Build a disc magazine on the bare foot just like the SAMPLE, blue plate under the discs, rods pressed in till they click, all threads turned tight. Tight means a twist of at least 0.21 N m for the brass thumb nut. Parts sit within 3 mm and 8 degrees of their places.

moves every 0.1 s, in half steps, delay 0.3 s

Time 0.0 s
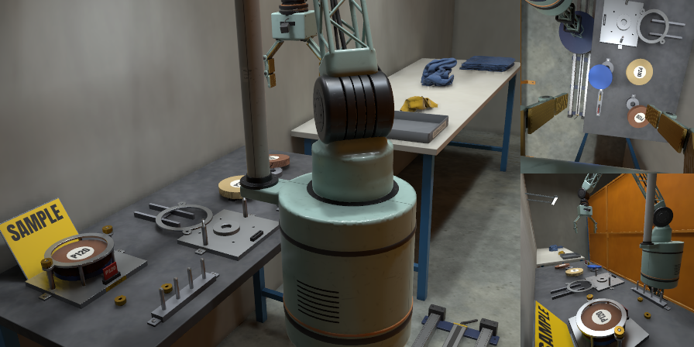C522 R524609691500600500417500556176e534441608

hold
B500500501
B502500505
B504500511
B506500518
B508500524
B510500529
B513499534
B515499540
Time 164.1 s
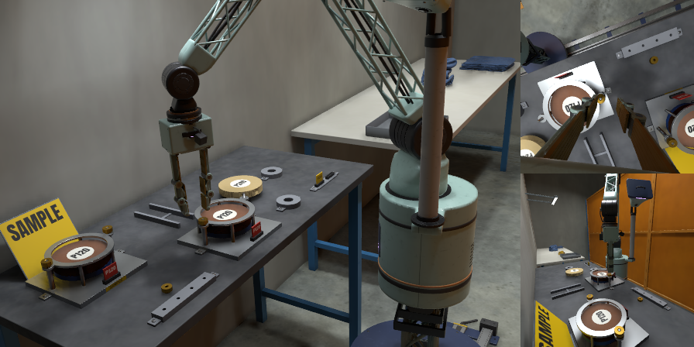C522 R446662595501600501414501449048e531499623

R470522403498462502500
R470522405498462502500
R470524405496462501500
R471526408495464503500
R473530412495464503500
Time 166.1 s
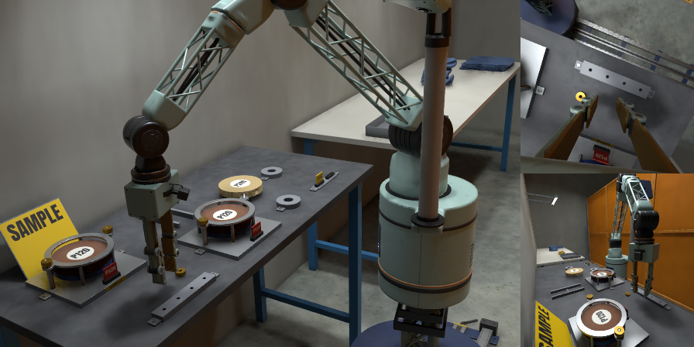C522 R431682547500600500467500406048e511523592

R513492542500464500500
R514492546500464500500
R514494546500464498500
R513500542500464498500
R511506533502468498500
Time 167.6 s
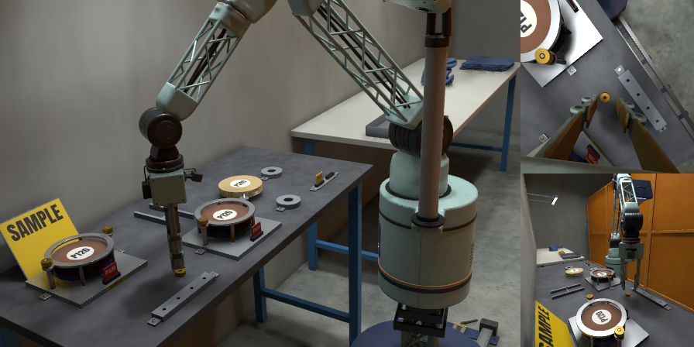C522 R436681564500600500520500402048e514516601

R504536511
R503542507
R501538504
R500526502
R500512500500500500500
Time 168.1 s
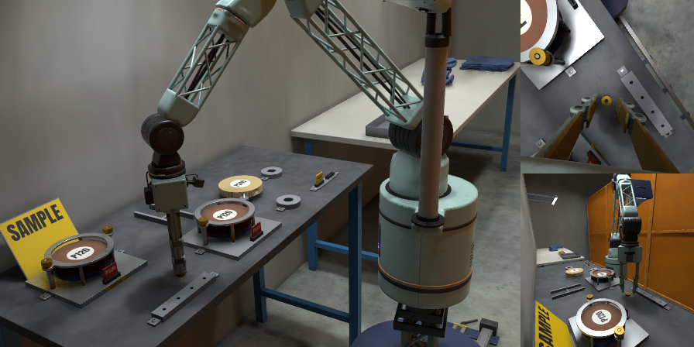C522 R437687565500600500520500402048e513518600

hold
hold
hold
R500500500500500500465
hold
hold
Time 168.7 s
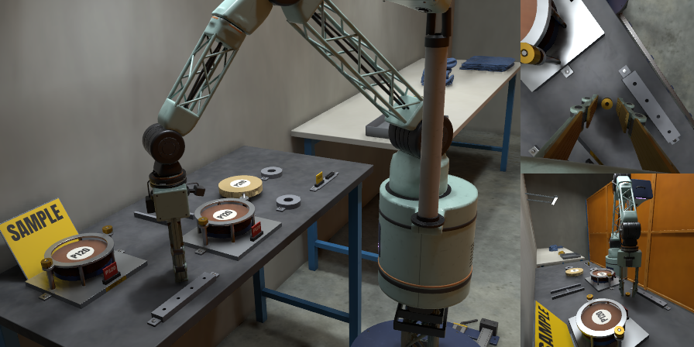C522 R437692565500600500520500402048e510521599

hold
hold
hold
R500488500
R500468500
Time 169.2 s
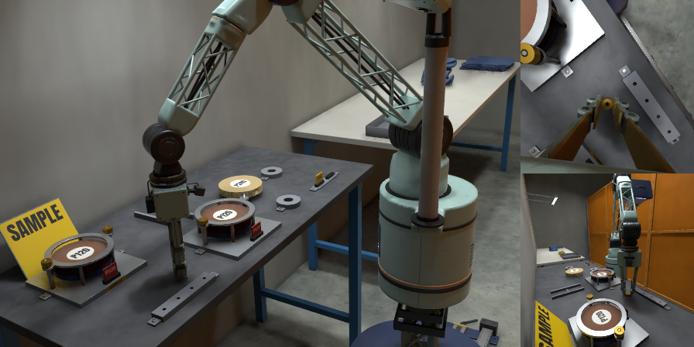C522 R437692565500600500520500402027e510521599

R503442505500492500500
R506426512500478500500
R513424525500466498500
R520434537500462498500
R528446551500462498500
R531456562500462498500
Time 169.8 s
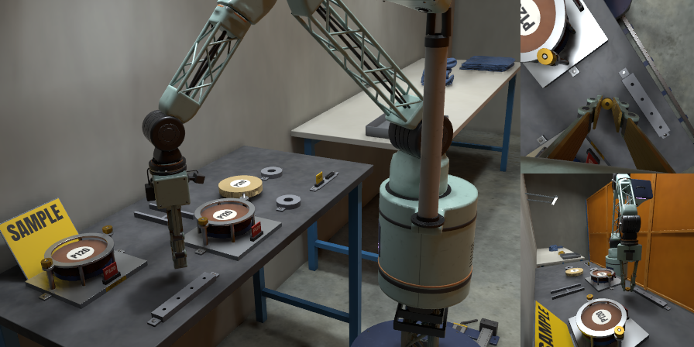C522 R438682566499600500527500404027e515515602

R536464569500462498500
R539472574503462497500
R544478579503460497500
R544482586502460498500
R547486590502462498500
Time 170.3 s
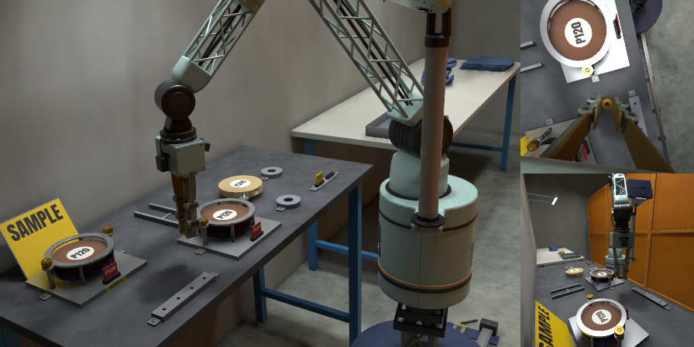C522 R445668580499600499558500418027e526504613

R549490593502462498500
R551494593505462497500
R552494596505462497500
R552494596505462497500
R552494598504460499500
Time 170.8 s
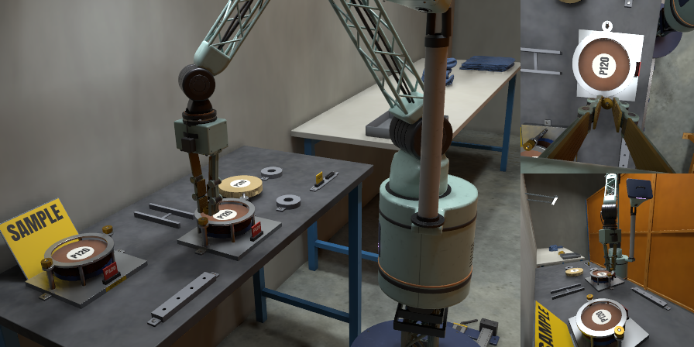C522 R456664602499600498583500444027e537495626

R552496598504460499500
R552494596505462497500
R546498586505466497500
R537506572505468497500
R526518549504476499500
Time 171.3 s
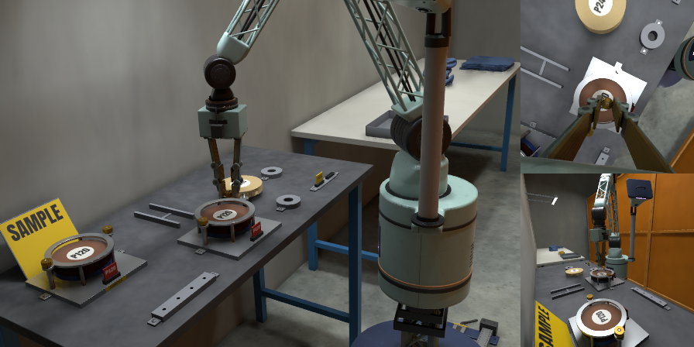C522 R470662626499600498597501476027e547489638

R511526523504486499500
R503522507
R498512500
hold
R500500500
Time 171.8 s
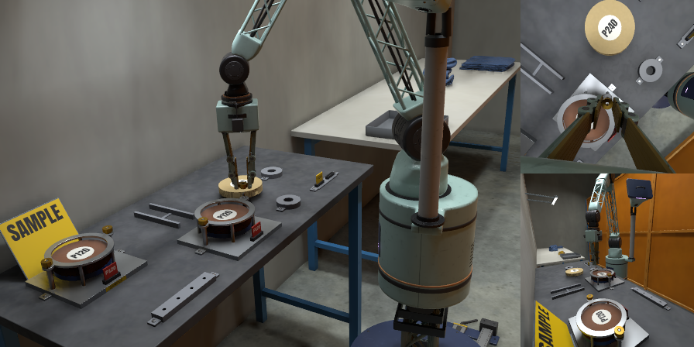C522 R478665642499600499600501500027e550487645

hold
hold
R500510500
R500520500
R500526500
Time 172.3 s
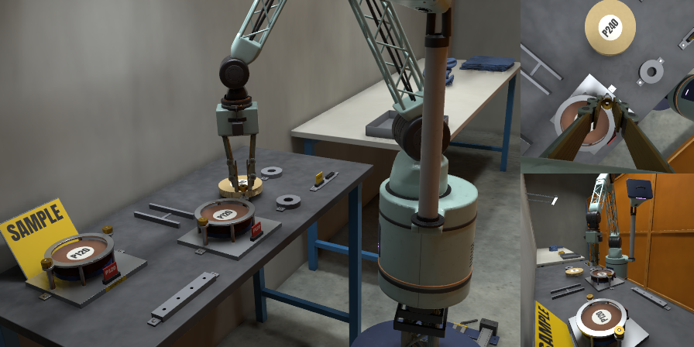C522 R478667642500600500600500501027e549487645

R500520500
R500510500
R500504500
hold
hold
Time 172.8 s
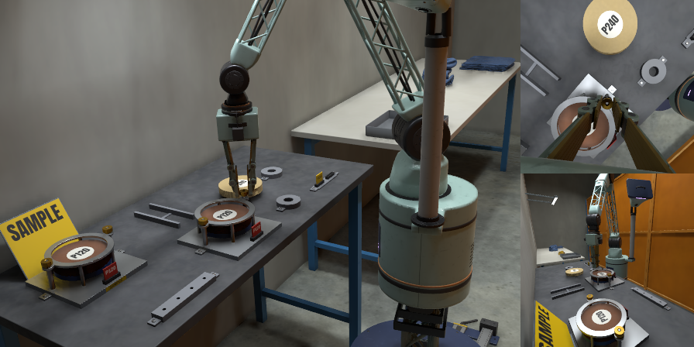C522 R478671642500600500600500500027e545489645

R500502500500524500500
R500502500500548500500
R500502500500570500500
R500502500500580500500
R498502500498586500500
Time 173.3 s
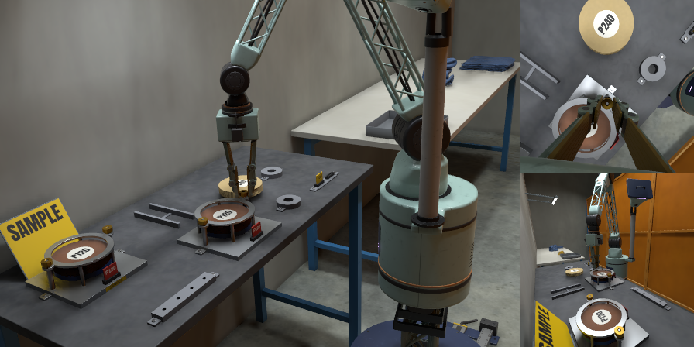C522 R478671642500600500599500490027e545489645

R498502500498586500500
R498502500500586500500
R498502500500586500500
R498502500500588500500
R498502500500588500500
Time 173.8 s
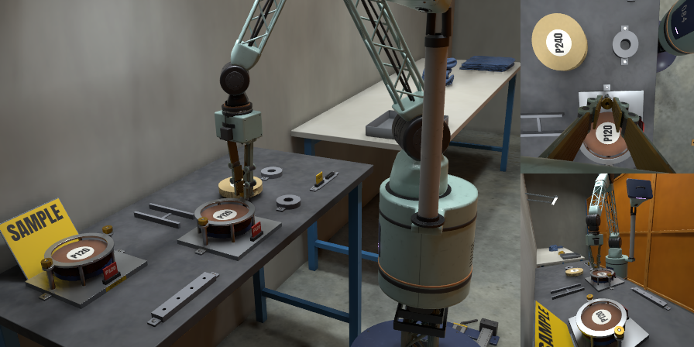C522 R478671642500600499568500427027e545489645

R498502500500588500500
R498502500500586500500
R498502500500586502500
R498502500500586500500
R498500502500588500500
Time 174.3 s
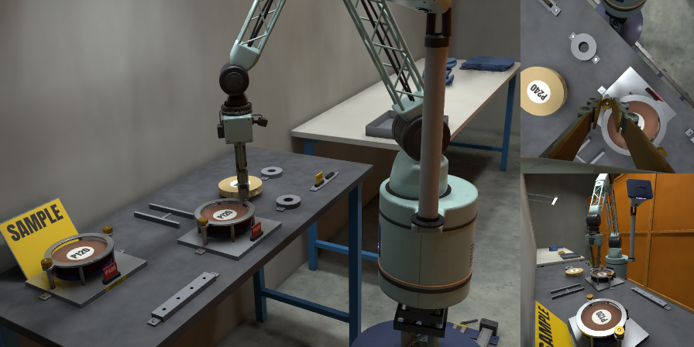C522 R478671642501600500497500400027e545489644

R498500502500588500500
R500500502500586502500
R500500500500586502500
R500500500500586500500
R500500502500586500500
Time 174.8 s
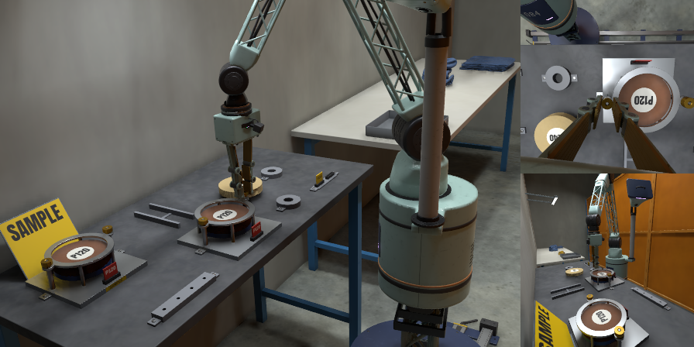C522 R478671641501600500428500431027e544489645

R500500502500586500500
R500500502500586500500
R500500500500586500500
R500500502502586500500
R500500502500586500500
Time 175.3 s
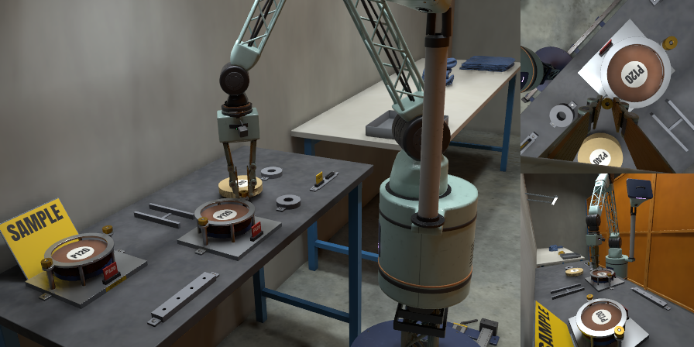C522 R478671641500600499400500500027e545489645

R500500502500586500500
R500500500500586500500
R500500500502584498500
R500500500500574498500
R500500502498562502500
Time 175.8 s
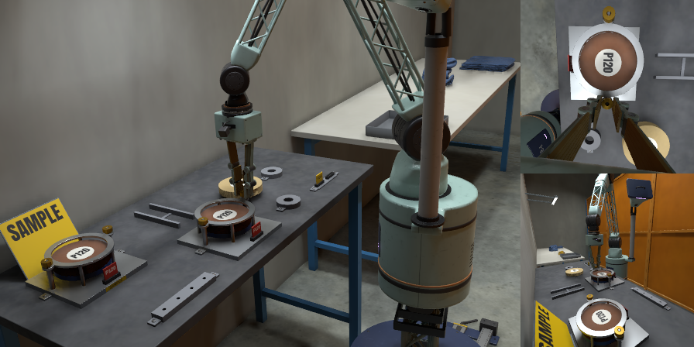C522 R478671642500600499429500571027e545489645

R500500500500536502500
hold
R500500500
hold
R500500500500500502511
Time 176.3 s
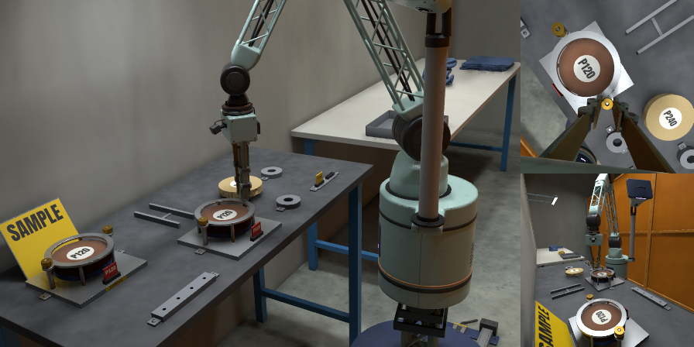C522 R478671642500600500473500596027e545489645

hold
hold
hold
hold
hold
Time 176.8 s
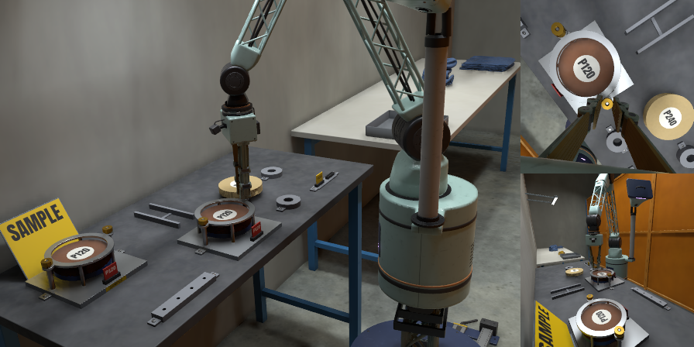C522 R478671642500600500473500596027e545489645

R500500500500496500500
R500500500500478500500
R500500500500454500500
R500500500500432500500
R500500500500420500500
R500500500500416500500
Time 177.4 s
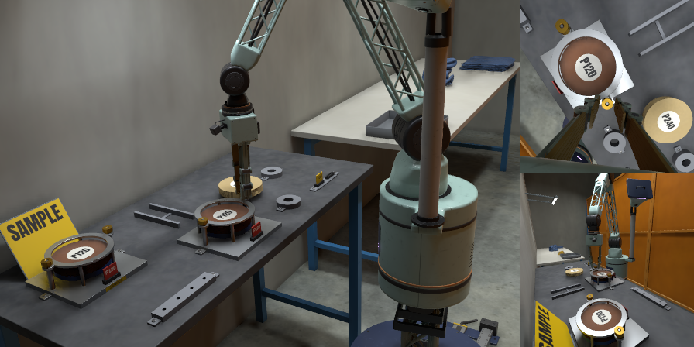C522 R478671642500600500463500593038e545489645

R500500500500414500500
R500500500500414500500
R500500500500414500500
R500500500500416500500
R500500500500416500500
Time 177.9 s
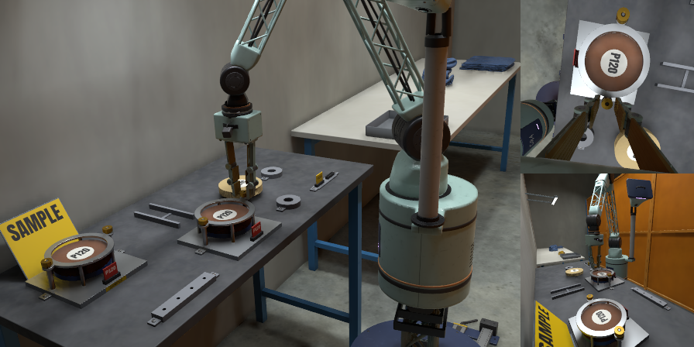C522 R478671641500600500411500545038e545489645

R500500500500414500500
R500500500500414500500
R500500500500414500500
R500500502500414500500
R500500502500416500500
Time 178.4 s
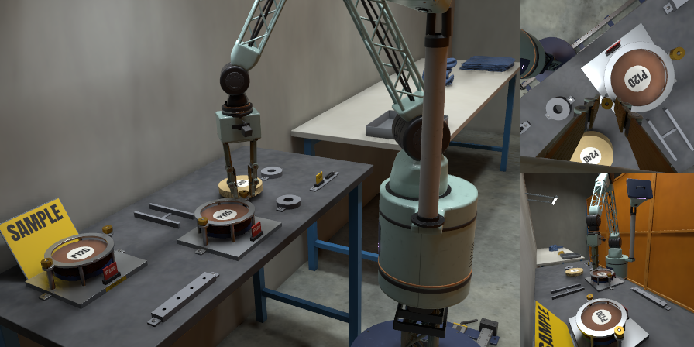C522 R478671641500600500405500470038e545489645

R500500500500416500500
R500500498500414500500
R500500500500414500500
R500500500500414500500
R500500500500414500500
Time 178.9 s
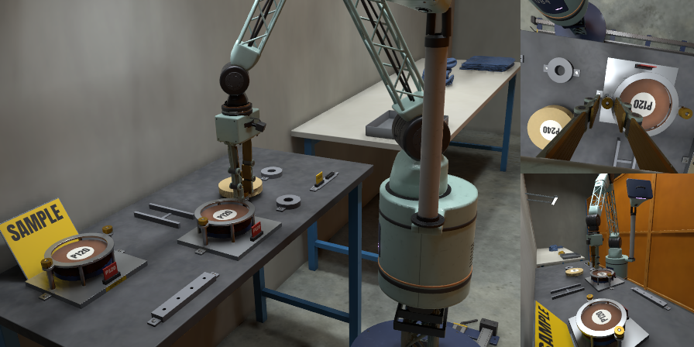C522 R478671642500600500452500412038e545489645

R500500500500416500500
R500500500500416500500
R500500500500414500500
R500500500500414500500
R500500500500414500500
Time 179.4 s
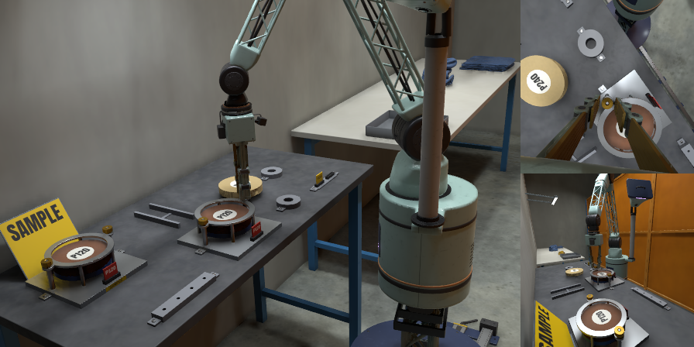C522 R478671642500600499527499404038e545489645

R500500500500416500500
R500500500500416502500
R500500500500414502500
R502500500500414500500
R500500500500414500500
